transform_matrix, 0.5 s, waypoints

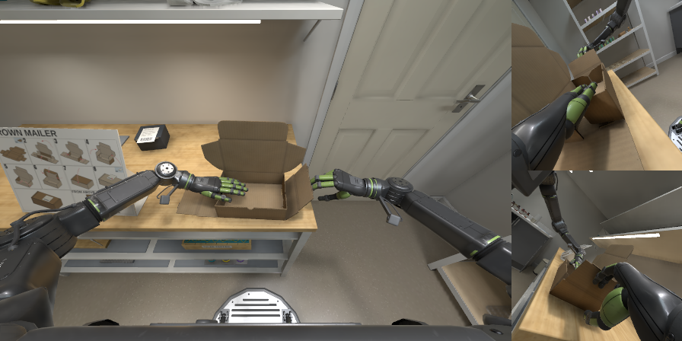R 424 -205 950, 16 71 -69, 14 67 73, 51, tips 15 13 124, 23 80 126, 6 80 125, -10 40 66, -22 39 60. L 436 123 864, -13 -38 -91, -10 92 -37, 29, tips 55 -104 75, 27 -144 97, 5 -153 102, -18 -145 97, -40 -122 87. Base. Head 0 48. Camera 97 -2 1424, 67 0 -74, 0 -100 0
right matrix: -0.976 0.144 0.163 0.424 0.217 0.670 0.710 -0.205 -0.007 0.728 -0.685 0.950; gripper: 0.051; thumb: 0.015 0.013 0.124; index: 0.023 0.080 0.126; middle: 0.006 0.080 0.125; ring: -0.010 0.040 0.066; little: -0.022 0.039 0.060
left matrix: -0.986 -0.101 -0.129 0.436 -0.044 0.922 -0.385 0.123 0.158 -0.374 -0.914 0.864; gripper: 0.029; thumb: 0.055 -0.104 0.075; index: 0.027 -0.144 0.097; middle: 0.005 -0.153 0.102; ring: -0.018 -0.145 0.097; little: -0.040 -0.122 0.087
base: 0.000 0.000 0.000
head: -0.002 0.837

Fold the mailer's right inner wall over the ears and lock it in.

right matrix: -0.999 0.019 0.034 0.434 0.038 0.652 0.757 -0.126 -0.008 0.758 -0.653 0.963; gripper: 0.052; middle: 0.007 0.081 0.125; ring: -0.010 0.040 0.067; little: -0.021 0.040 0.060
left matrix: -0.985 -0.103 -0.139 0.433 -0.046 0.928 -0.369 0.124 0.167 -0.357 -0.919 0.846; gripper: 0.031; thumb: 0.051 -0.103 0.079; middle: 0.005 -0.154 0.102; ring: -0.018 -0.144 0.097; little: -0.040 -0.122 0.086
